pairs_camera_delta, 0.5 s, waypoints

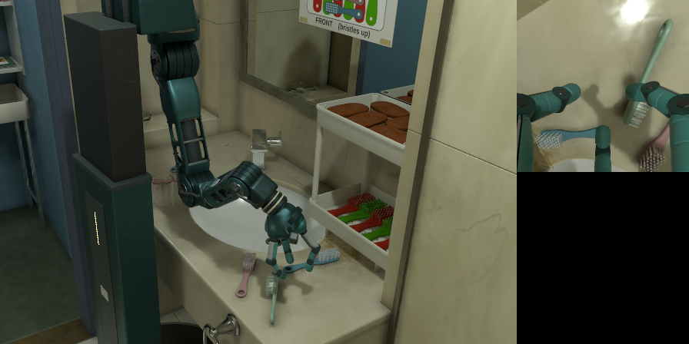R 84 223 1301, 20 91 35, -92 6 38, 57, tips 0 -36 152, 32 18 152, -32 19 152. Base. Camera 855, 3 -90 -43

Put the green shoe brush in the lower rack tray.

position x=-48 y=+3 z=-1 rotation rx=+0.2 ry=-15.0 rz=-7.2 grip=+1 thumb thumb_x=+0 thumb_y=+0 thumb_z=+0 index index_x=+1 index_y=+1 index_z=+0 middle middle_x=+0 middle_y=+1 middle_z=+0 | base forward=+0 left=+0 turn_left=+0.0
